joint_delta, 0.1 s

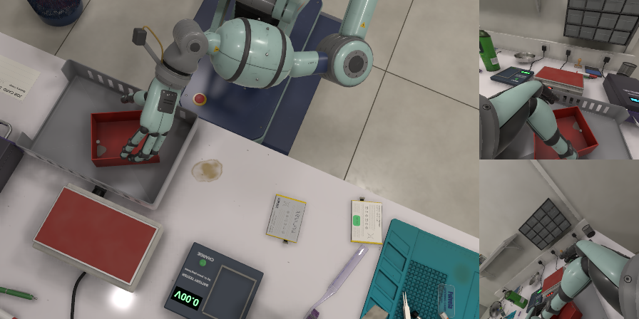R joints 29 24 20 119 63 -82 64, 556 -271 290, 32 92 -25, 94 -34 -5, 96, tips 15 -12 123, 21 106 124, 4 106 125, -13 107 122. L joints 54 11 -58 95 14 -80 105, 636 -60 93, 29 -56 -78, -87 -49 3, 96, tips 16 13 122, 21 -101 126, 4 -103 126, -13 -104 122. Torso joints 287. Camera 895 227 1010, -30 -7 -95, -40 91 6

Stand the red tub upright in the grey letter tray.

R499500500500500500500500 L522529518572537439498500t500509495i500484492m500488494r500489495
